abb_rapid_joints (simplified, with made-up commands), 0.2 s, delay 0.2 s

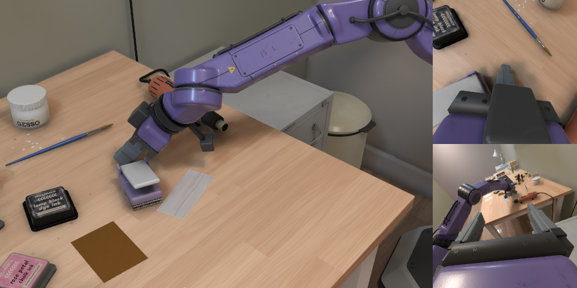R joints 129 55 84 124 125 22 -4, 409 32 287, 28 94 -18, 94 -31 -16, 94. L joints 123 15 -43 62 74 -40 -40, 660 621 18, 62 24 -75, 35 -94 0, 0. Torso joints 486. Camera 96 1227 648, 42 -69 -59, -85 -53 1
T_ROB_R: MoveAbsJ [128.8,54.8,83.9,124.4,125.0,21.9,-3.6], v10, fine, tool0;
T_ROB_R: g_MoveTo 94.0;
T_ROB_L: MoveAbsJ [123.3,14.9,-42.9,61.8,73.7,-40.5,-40.0], v10, fine, tool0;
T_ROB_L: g_MoveTo 0.0;
Set_torso [486.5];

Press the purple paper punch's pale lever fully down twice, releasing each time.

T_ROB_R: MoveAbsJ [128.7,54.4,83.9,124.0,125.0,21.9,-3.7], v10, fine, tool0;
T_ROB_L: MoveAbsJ [122.2,15.5,-42.3,61.1,73.7,-40.2,-40.1], v30, fine, tool0;
